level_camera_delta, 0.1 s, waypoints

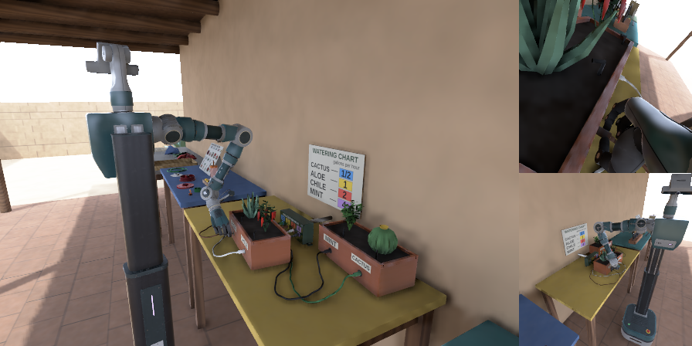R -157 595 1234, 20 98 8, 36 1 -93, 2, tips 18 35 105, 21 58 108, 7 46 62, -10 43 56, -22 42 50. Base. Camera 626, 0 23 97, 100 1 0

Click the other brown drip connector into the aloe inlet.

R501501501500500500499t501512494i501484490m500500500r500499500l500500501 B500500500
